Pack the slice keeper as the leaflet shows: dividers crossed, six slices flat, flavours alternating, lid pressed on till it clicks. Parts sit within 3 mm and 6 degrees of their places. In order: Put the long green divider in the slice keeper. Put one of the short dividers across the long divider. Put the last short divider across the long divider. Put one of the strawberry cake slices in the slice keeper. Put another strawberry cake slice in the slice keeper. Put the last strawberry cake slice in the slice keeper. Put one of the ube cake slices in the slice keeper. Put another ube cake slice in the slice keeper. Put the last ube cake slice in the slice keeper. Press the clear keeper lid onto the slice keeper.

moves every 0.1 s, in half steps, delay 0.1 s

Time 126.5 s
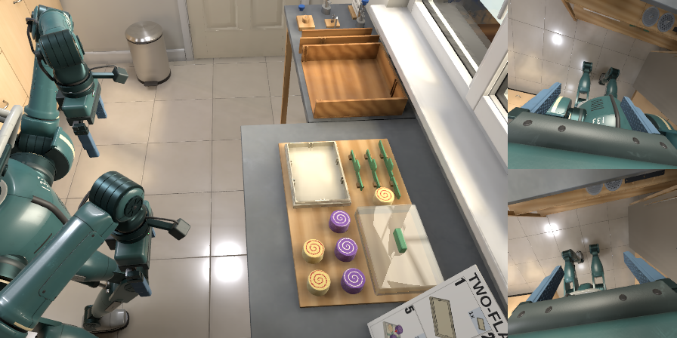C550 R448674338500600501509501400110e405634278 L413657405500600500508500400110e379627468

hold
R500496500 L500496500
R500488500e500488500 L500488500e500488500
R500474500e500472500 L500474500e500472500
R500462500e500462500 L500464500e500462500
R500454500e500460500 L500454500e500460498
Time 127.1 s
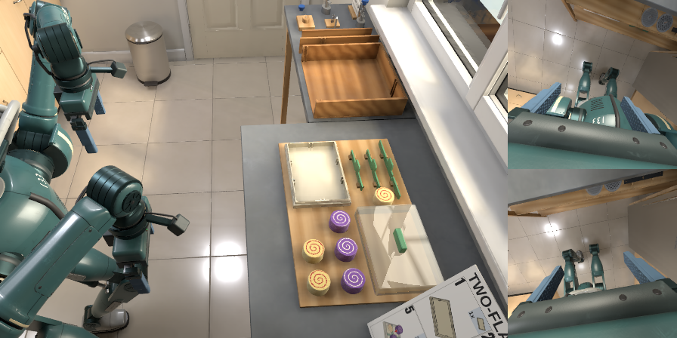C550 R448669338500600501509501400110e405631278 L413652405500600500508500400110e379624468

R500452500e500460502 L500452500e501460498
R500458500e500460502 L500456500e500460500
R500462500e500460500 L500460500e500460500
R500460500e500460500 L500462500e500460500
R500458500e500460500 L500460500e500460500
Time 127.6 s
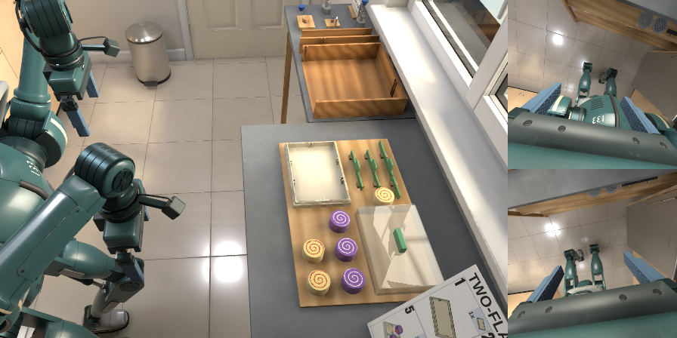C550 R448657338500600501509501400110e405619278 L413640405500600500508500400110e379613468

R500460500e500460500 L500460500e500460500
R500460500e500460500 L500460500e500460500
R500462500e500460500 L500460500e500460500
R500462500e500460500 L500462500e500460500
R500462500e500460500 L500462500e500460500
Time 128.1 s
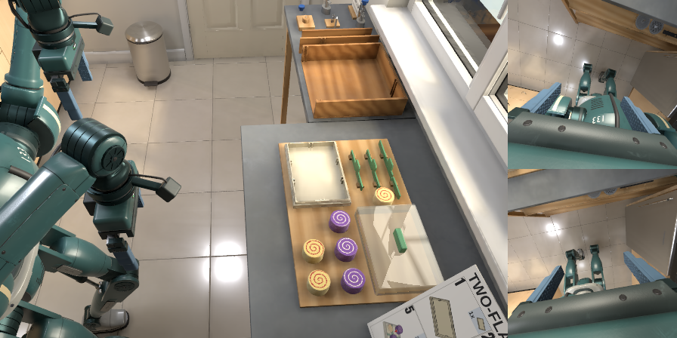C550 R449647338500600501509501400110e405608278 L413630405500600500508500400110e379602468

R500460500e500460500 L500460500e500460500
R500460500e500460500 L500460500e500460500
R500464500e500460500 L500464500e500460502
R500472500e501462498 L500472500e501462504
R500482500e501474496 L500482500e501472504
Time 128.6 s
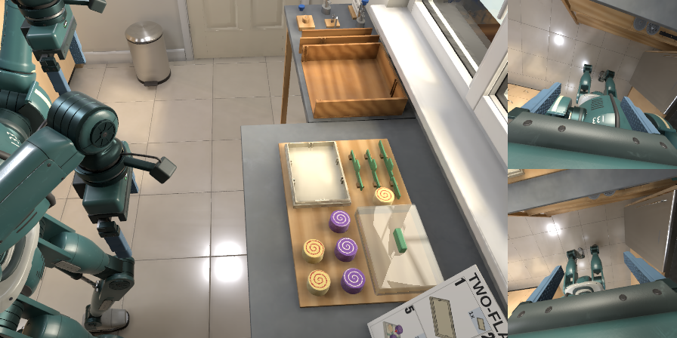C550 R448636338500600501509501400110e405597278 L413619405500600500508500400110e379590468

hold
R500498500
hold
hold
hold
B501500499
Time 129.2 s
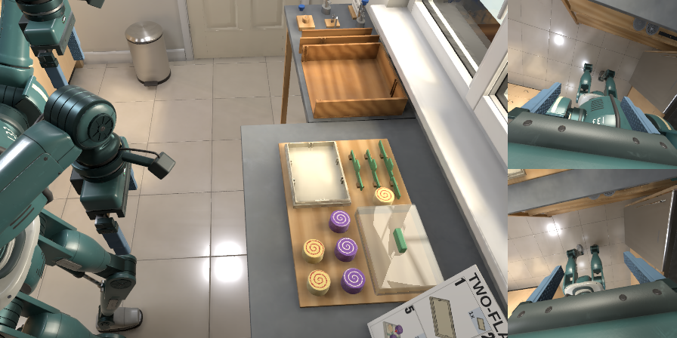C550 R448634338500600501509501400110e405594277 L413617405500600500508500400110e379587468

B506502491
B515505479
B524507466
B533509455
B540511445
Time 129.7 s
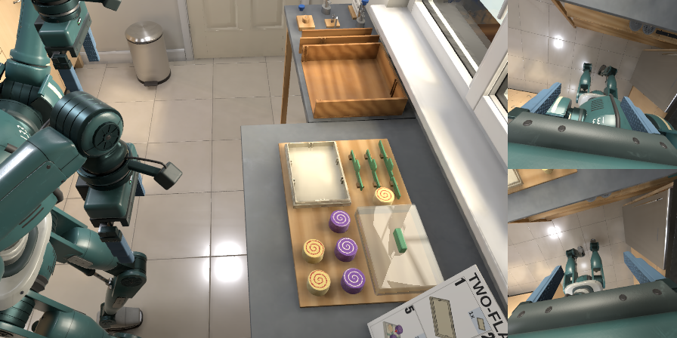C550 R453634334500600501501501400110e405594277 L422617403500600500501500400110e390587469

B546513437
B550513431
B552513427
B553514426
B553514427
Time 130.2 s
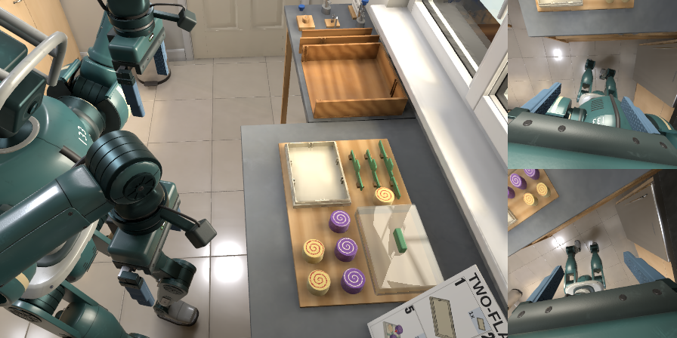C550 R467634316500600501475501403110e406594274 L455617392500600500475500403110e439587463

B550513430
B546512436
B540511444
B533509454
B525507465
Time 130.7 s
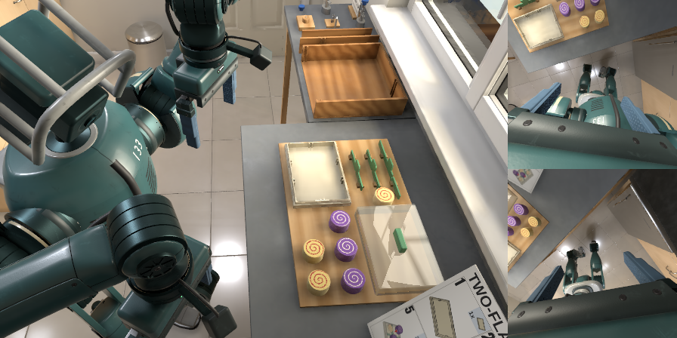C550 R475634298500600501454501411110e405594270 L481617374500600500454500411110e486587446

B516505477
B507502489
hold
hold
hold
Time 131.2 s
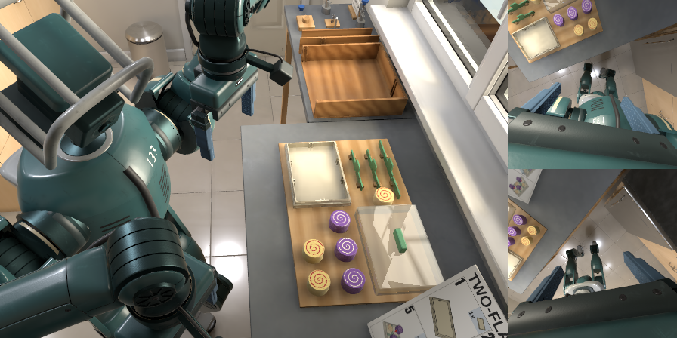C550 R476634292500600501447501415110e405594269 L488617367500600500447500415110e499587438

L502500500
hold
hold
L530526521500488500460
L561554540500476500460
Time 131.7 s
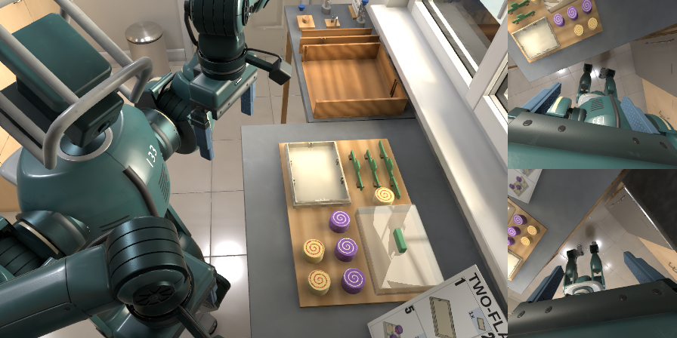C550 R476634292500600501447501415110e405594269 L488617367500600500447500415110e498587438

L574564550500468500460e525542558
L572562548500462500460e518540555
L569560547500460500460e517544553
L569560547500462500460e526554547
L572560548502462500460e529562542
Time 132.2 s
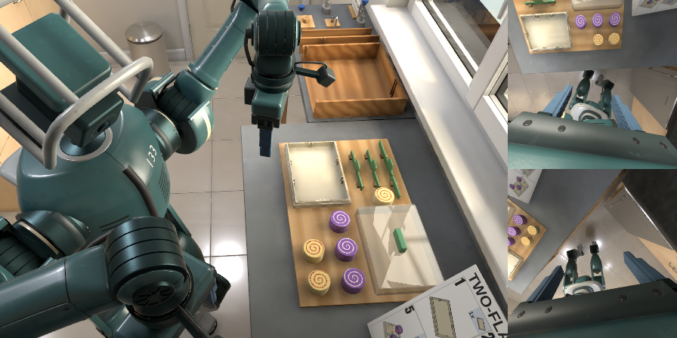C550 R476634292501600501447501415110e405594269 L508635381500600499480499402067e505598453

L572562548502460500460
L571562546500460500466
L569560547500462500500
L569560547502462500500
L571560546501460498500
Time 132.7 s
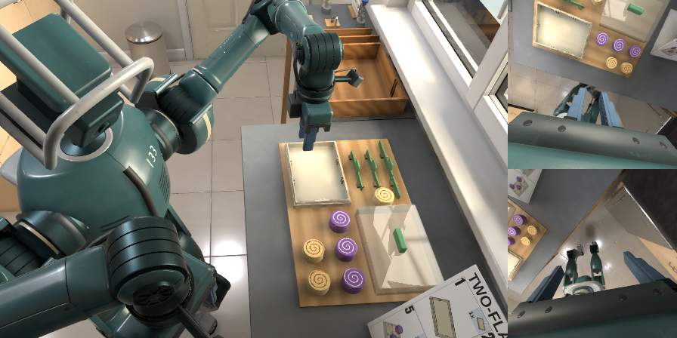C550 R476634292500600501447501415110e405594269 L528652394499600500517500401022e510615464

L571560546501460498500
L569560547502462500500
L571560546500462500500
L571562546500460498500
L571562546501460498500
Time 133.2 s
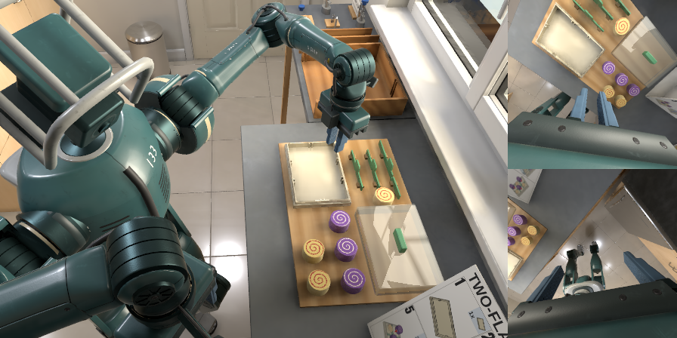C550 R476634292500600501447501415110e405594269 L548669408499600500553500415019e511628471

L571560546502462500500e506534507
L571558546500462500500e509534502
L572560548500460498500e506526501
L571560546501460498500e511518493
L571558546501460498500e516518488
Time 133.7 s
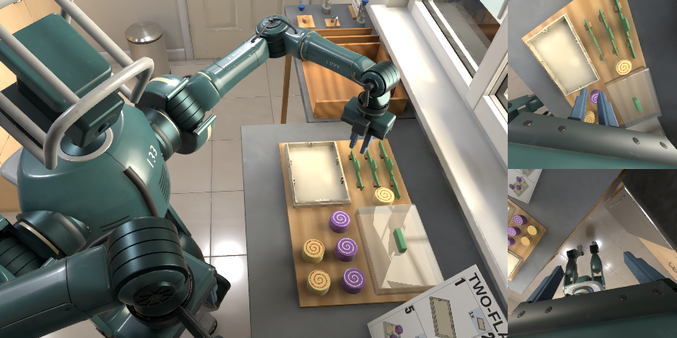C550 R476634292500600501447501415110e405594269 L568686421499600500581501441019e513637473

L573558546500462498500
L573560546500462498500
L573558544501460498500
L573558544501460498500
L573558544500462498500
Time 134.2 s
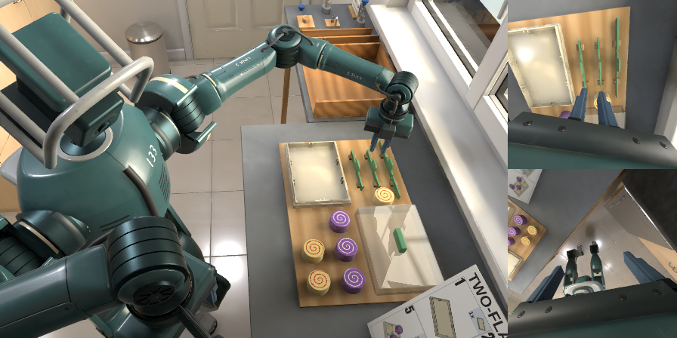C550 R476634292500600501447501415110e405593269 L585701433499600501596501472019e519640467

L570556542499464496500
L555552532501470496500
L535542516500478498500
L519526503500488498500
L508514498
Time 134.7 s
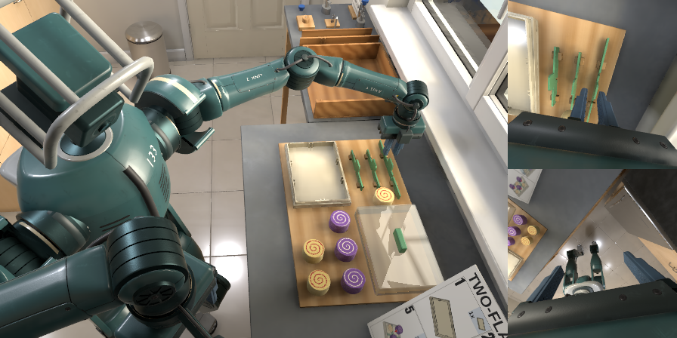C550 R476634292500600501447501415110e405593269 L601717444499600500600501504019e528647453

hold
hold
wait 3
L505502495498500499500
L510504489496498499500
L508512490
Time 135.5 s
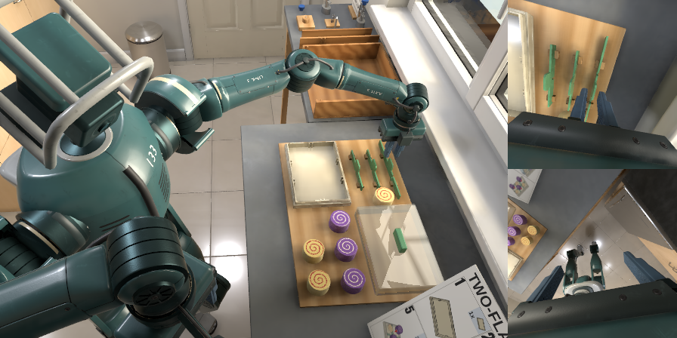C550 R476634292500600501447501415110e405593269 L602718443500600500600500504019e528648452

L504522493498500500500
L503530497
L502532500
L500526500
L500518500
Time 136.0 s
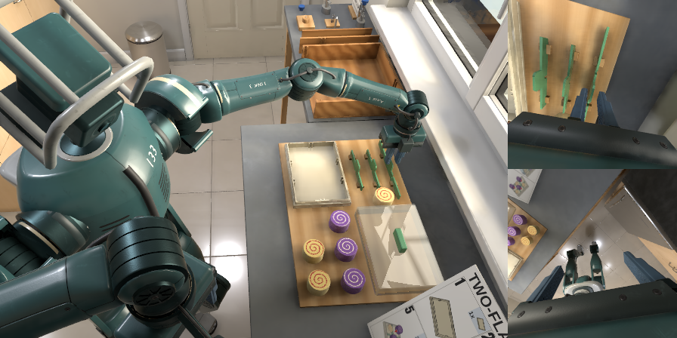C550 R476634292500600501447501415110e405593269 L603725442500600498600500505019e530652448

L500510500
hold
hold
L500500500500500500481
hold
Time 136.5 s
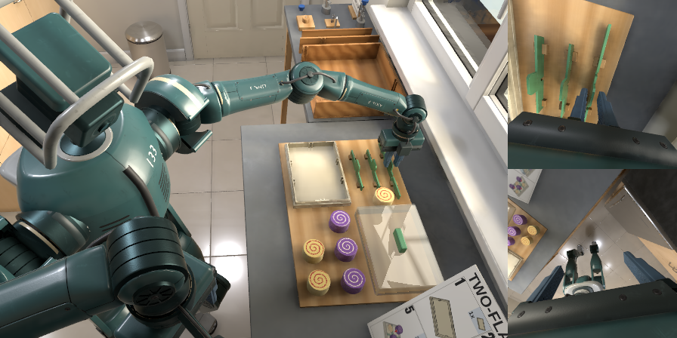C550 R476634292500600501447501415110e405593269 L603727441500600498600500505019e530653447

hold
hold
hold
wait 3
L500476500
L500450500
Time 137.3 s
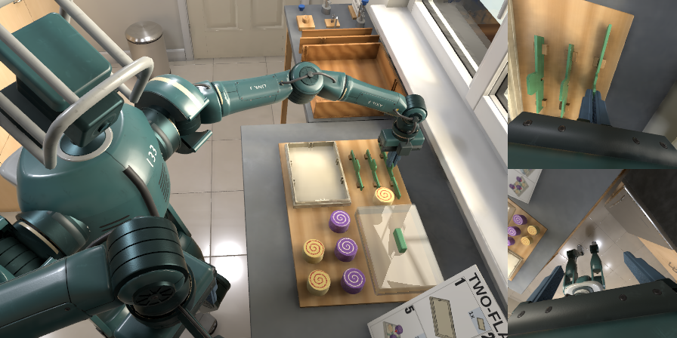C550 R476634292500600501447501415110e405593269 L603727442500600498600500505003e530653447

L492430500
L477424498e478450545
L452448495e465460566
L428478493e451490584
L414494492499498502500e441508587
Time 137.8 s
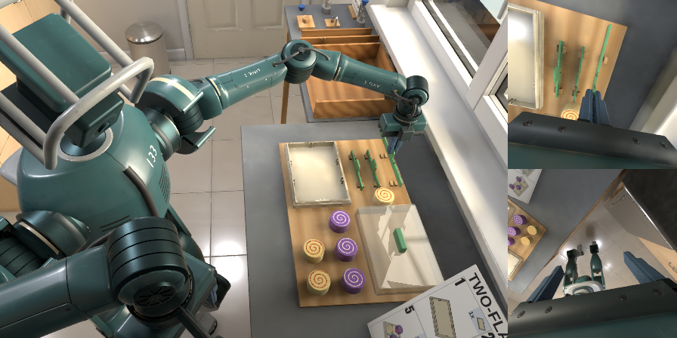C550 R476634292500600501447501415110e405594269 L598711441501600499600499505003e525643458

L407498492e441512576
L407500490
L405502491
L407502492
L407502492499498502500
